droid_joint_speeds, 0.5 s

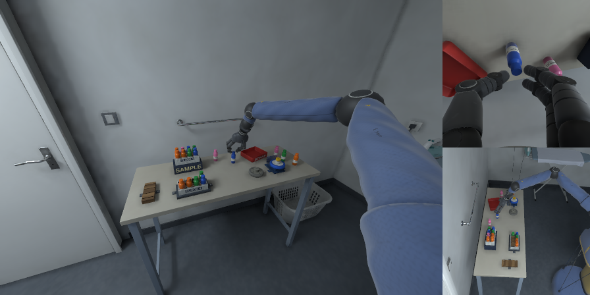R joints 113 46 -122 80 -52 6 50, 1017 -437 106, 46 9 -89, 17 97 19, 26, tips 0 -25 177, 15 24 178, -15 23 178. Torso joints 613. Base. Head -19 26. Camera 144 -38 599, 85 -29 -44, -33 -94 0

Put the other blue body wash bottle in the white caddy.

[-0.02, 0.00, 0.00, 0.01, 0.02, -0.02, 0.00, 1.00, 0.000, 0.011, -0.002, 0.000, -0.011, 0.001, 0.000, -0.011, -0.001, 0.000, 0.000, 0.000, 0.000, 0.00, 0.00]
